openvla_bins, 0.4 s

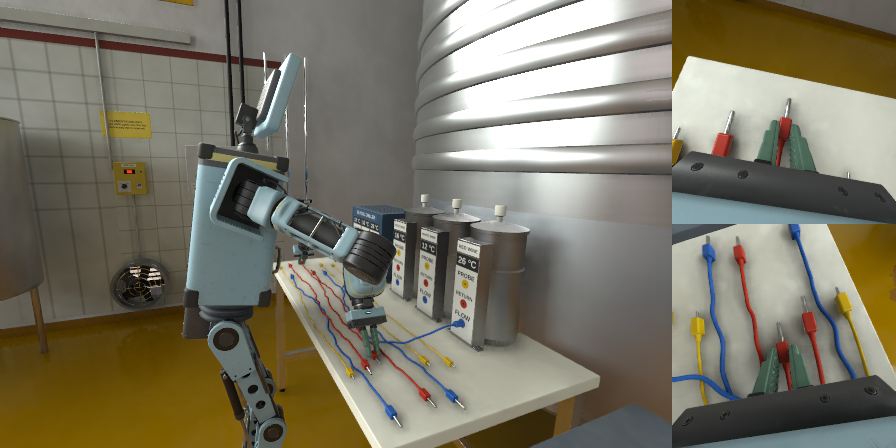R 107 370 924, 17 90 -39, -94 4 -33, 15. L -192 211 1777, -19 70 69, 95 -5 31, 15. Base. Camera 546, 1 -98 -18

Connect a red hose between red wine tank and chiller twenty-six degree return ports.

137 105 126 130 108 125 0 142 101 117 128 142 131 0 128 128 128
